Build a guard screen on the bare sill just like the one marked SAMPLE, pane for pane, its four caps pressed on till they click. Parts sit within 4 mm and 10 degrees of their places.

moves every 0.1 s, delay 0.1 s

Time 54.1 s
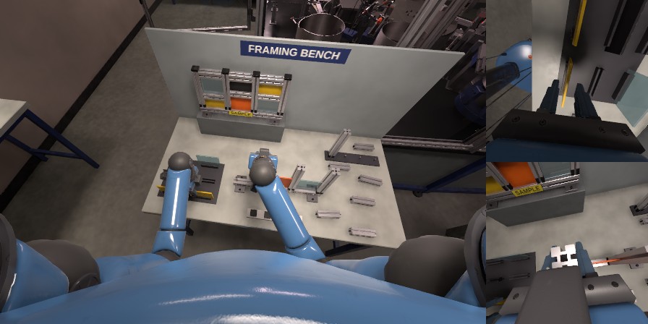C560 R520668354510571570599500486034e554651248 L448703334500600500514500599031e447651255

R507508498
hold
hold
R500499500
hold
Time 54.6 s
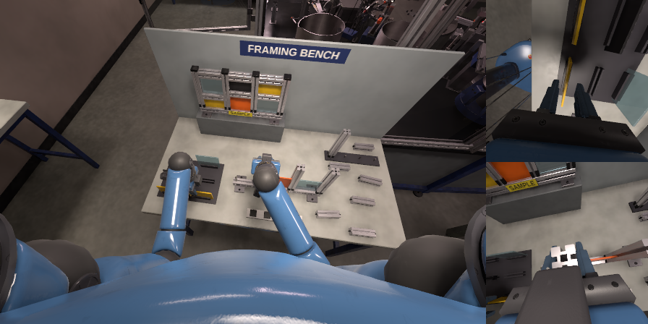C560 R522670353510571570599500486034e555651246 L448703334500600500514500599031e447651255

hold
R503499499
R505500498
R505500498500501500500
R505501499
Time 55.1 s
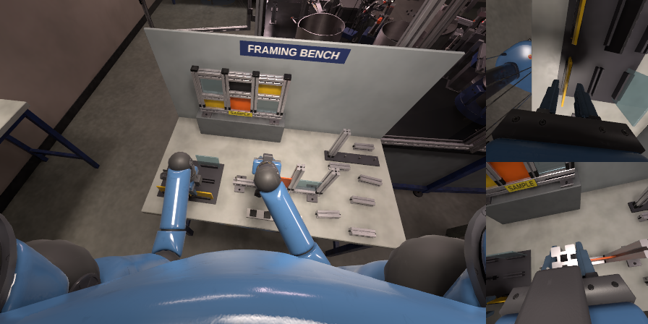C560 R524671353510571570599500486034e556651245 L448703334500600500514500599031e446651255

R504504499
R502507499
R500509500
R500510499
R500505499
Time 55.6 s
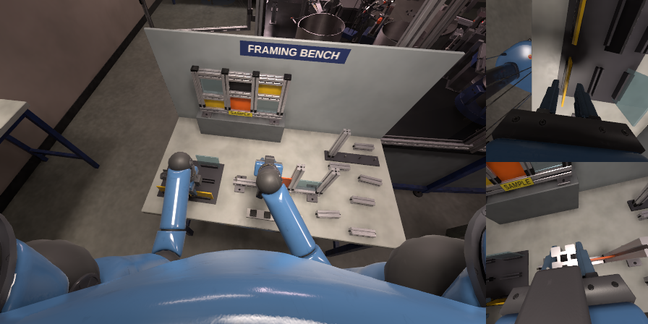C560 R525674353510571570599500485034e556651243 L448703334500600500514500599031e446651255

hold
hold
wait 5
R500508499 L500509500
R500516499 L500519500
R500515499 L500526500
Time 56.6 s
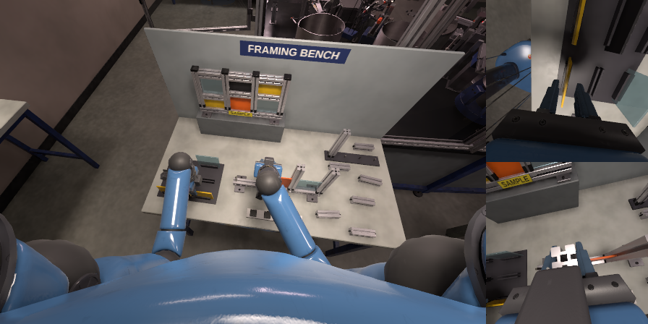C560 R525678353510571570599500486034e557651242 L448706335500600500514500599031e446651255

R500510499500500500516 L500529500
L499524499
L499517499501500501468
R500499499 L500510500
L501504500
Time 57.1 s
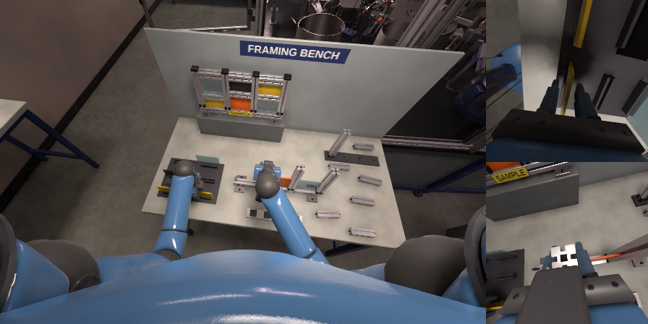C560 R525682353510570570599500485038e557651242 L447719334500600500514500599031e447651255

hold
R499498499
R498490491
R497481481500500500508
R497474474
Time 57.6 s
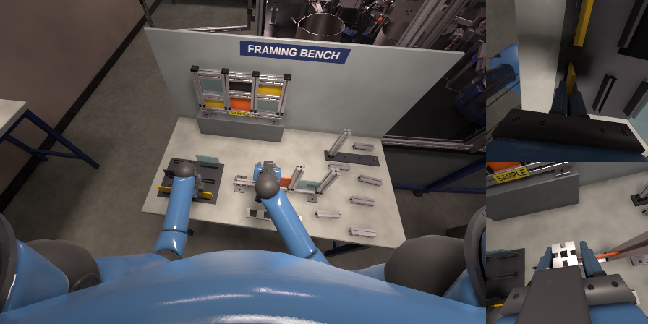C560 R524678350510571570599500485057e559651240 L448719334499600500514500599008e447651255

R498471472 L500498499
R503473478499500500500 L500489499
R512478488 L501480500
R525482500 L506481502
R536485510499500500500 L514485504
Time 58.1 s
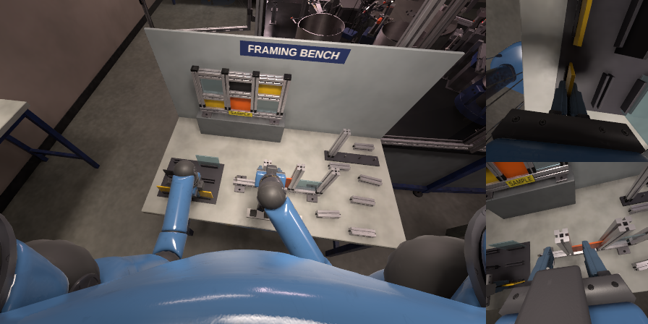C560 R528664339510571570599500486058e562650235 L448713335499600500514500599008e447651255

R543489517499500500500 L527486508
R546492520499500500500 L539486511
R548495521499500500500 L545484511
R548498521499500500500 L547482511
R547499521498500499500 L547480511
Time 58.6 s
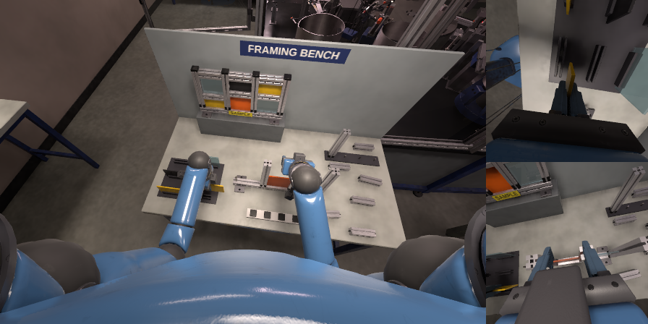C560 R552660349509573568599500486058e555651238 L467705339499600500514500599008e451649262

R548500521 L546480512
R548501520499501500500 L545485516
R548502520 L545490518499501499500
R548504520 L541494518
R548506520 L534498515500500499500
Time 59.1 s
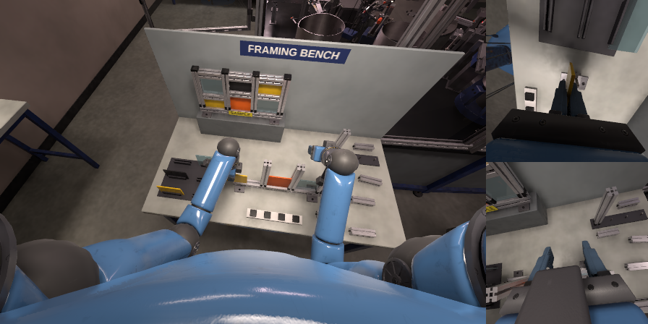C560 R579660361509574566599500486058e556651253 L492697348499600499515501599008e461644277

R547507520 L525504508
R546508520 L516508502
R544511521501500499500 L507506499
R542514523502500499500 L502502499
R536518525503500500500 L500500499
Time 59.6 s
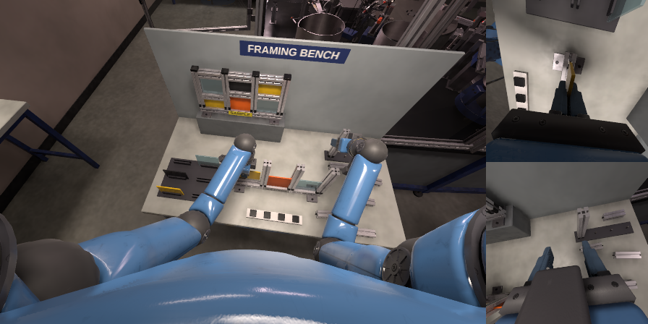C560 R605666373509573567599500486058e565648267 L502700351500600500514500599008e465642280

R529520525503500499500
R518518520502500499500
R507513514
R500506507
hold
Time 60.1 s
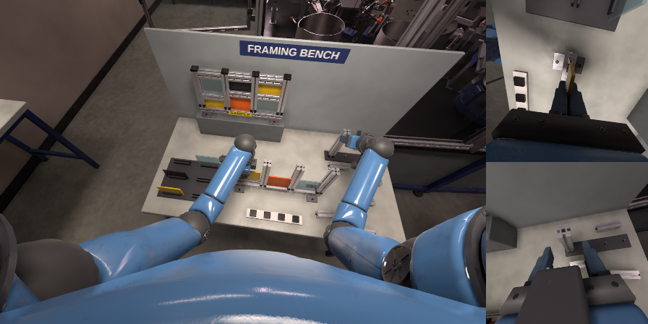C560 R616675383509571570599500487058e570645274 L502700351500600499514501599008e464642280

hold
hold
hold
hold
R500501501
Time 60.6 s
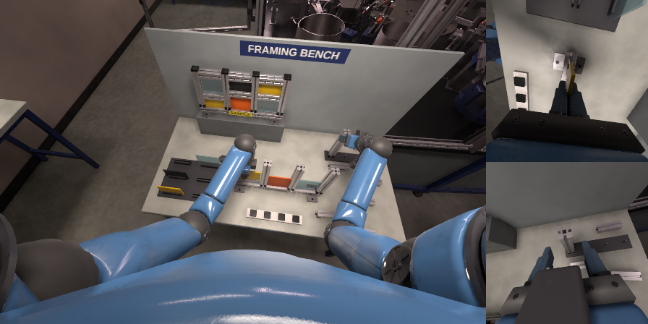C560 R616675384510571570599500487058e570645274 L502700351500600500514500599008e465642280

hold
hold
hold
L503500500
L505500500
L506501500
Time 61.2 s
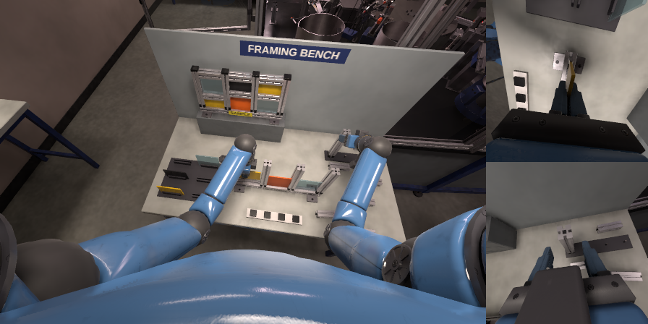C560 R616675384510571570599500487058e570645275 L503700351500600500514500599008e465642281

L506503499
L504509499
L501516499
L500519500
L500519500
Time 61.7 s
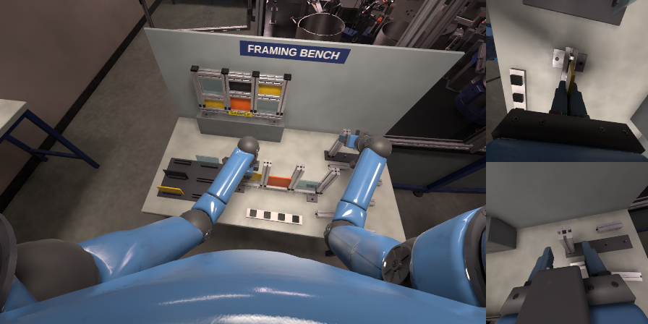C560 R616675384510571570599500487058e570645275 L505705351500600499514501599008e466642281

L500514500
L500510500
L500508500
L500507499
L500504500
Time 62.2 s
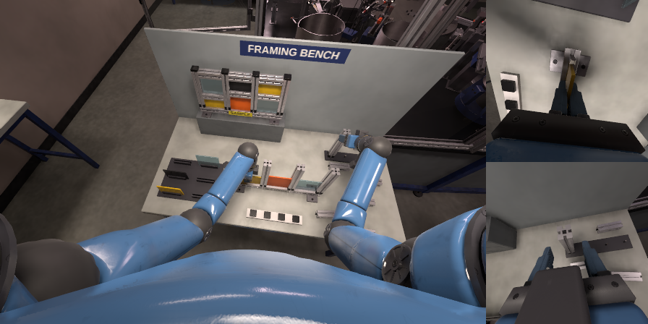C560 R616675384510571570599500487058e570645275 L505712351500600499514501599008e466641282

hold
hold
hold
R501509510501500500500 L500501500500500500518
R502517519 L500500500
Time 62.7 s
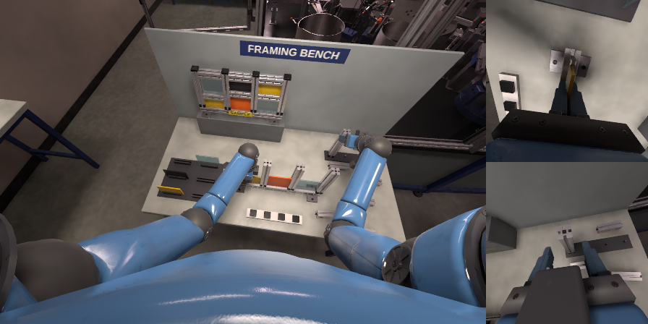C560 R616677386510571570599500487058e571645276 L505713351499600500514500599008e467641282

R503522524
R503524525
R503521522
R502515516500500500466 L500497499
R501508509 L500487499
